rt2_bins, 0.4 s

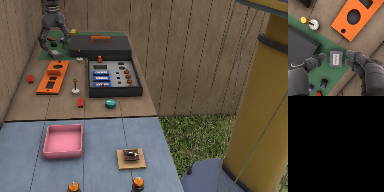R 689 -726 855, -1 0 -100, 99 11 -1, 60, tips 0 -42 177, 15 40 178, -15 40 178. Base. Camera 1038 614 1412, -48 -71 -52, -85 52 7

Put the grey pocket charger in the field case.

0 129 127 112 128 128 128 155 128 128 128 128 128 128 128 128 128 128 128 128
